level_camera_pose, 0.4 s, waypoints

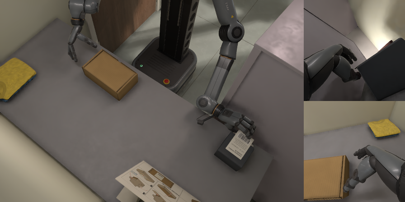R -322 1049 796, 51 74 -44, -81 26 -52, 96, tips 17 -13 122, 29 106 123, 6 107 125, -18 107 121. L 418 1065 370, 67 50 -55, -38 87 32, 40, tips 17 -19 123, 26 -75 124, 6 -75 125, -15 -76 121. Base. Camera 1146, 1 89 45, 100 -1 0
R419762449551574456419526448096t500500500i500500500m500500500r500500500 L604766343567550445462587532040t500500500i500500500m500500500r500500500 B500500500

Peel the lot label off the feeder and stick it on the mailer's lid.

Ri500499500r500500499 L605766342567550444462587532040
